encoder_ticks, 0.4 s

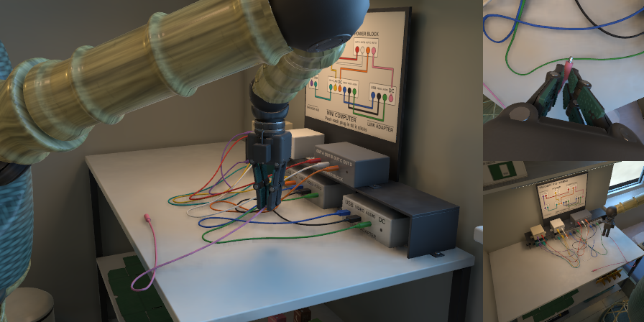R joints 137 60 36 126 -78 -69 35, 584 -323 102, 1 1 -100, 30 -95 -1, 10. Torso joints 561. Camera -192 -1020 464, 68 68 -26, 71 -71 -1
3612,2733,2461,3477,1164,1264,2445,10,561

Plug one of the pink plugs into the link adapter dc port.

3613,2777,2419,3374,1159,1246,2575,6,561
